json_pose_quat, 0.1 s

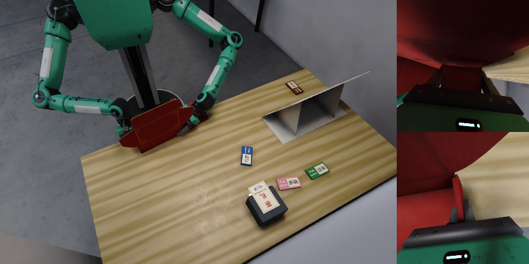R 622 -68 805, 38 10 -92, 26 -97 0, 9. L 583 140 801, 16 -82 -55, 98 19 -1, 79. Base. Camera 1278 97 1777, -54 12 -83, 27 96 -3
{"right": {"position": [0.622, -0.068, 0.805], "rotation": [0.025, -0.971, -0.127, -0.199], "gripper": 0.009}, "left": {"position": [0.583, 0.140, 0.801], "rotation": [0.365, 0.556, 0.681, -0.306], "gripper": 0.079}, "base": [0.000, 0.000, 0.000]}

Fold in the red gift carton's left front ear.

{"right": {"position": [0.622, -0.067, 0.805], "rotation": [0.019, -0.975, -0.128, -0.178], "gripper": 0.004}, "left": {"position": [0.575, 0.178, 0.828], "rotation": [0.369, 0.559, 0.679, -0.299], "gripper": 0.075}}
